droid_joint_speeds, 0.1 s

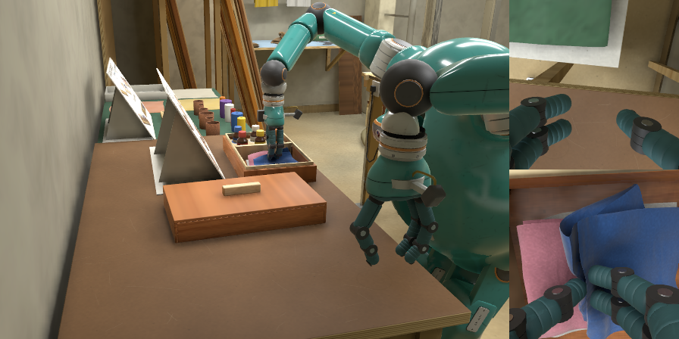R joints 119 95 -119 128 94 -63 -40, 358 -329 51, -1 0 -100, -3 100 0, 0, tips 0 -14 145, 12 3 146, -12 3 147. L joints 93 110 -76 118 -74 83 34, 365 426 152, 0 0 -100, 100 10 0, 36, tips 0 27 145, 12 -26 146, -12 -26 147. Torso joints 455. Base. Camera 675 993 502, -18 -92 -34, -98 19 0

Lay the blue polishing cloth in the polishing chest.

[0.00, 0.02, 0.00, 0.00, 0.00, 0.00, -0.02, 1.00, 0.000, -0.016, 0.012, 0.000, 0.020, 0.016, 0.000, 0.021, 0.011, 0.00, 0.00, 0.00, 0.00, 0.00, 0.00, 0.00, 0.71, 0.000, 0.000, 0.000, 0.000, 0.000, 0.000, 0.000, 0.000, 0.000, 0.000, 0.000, 0.000, 0.00]
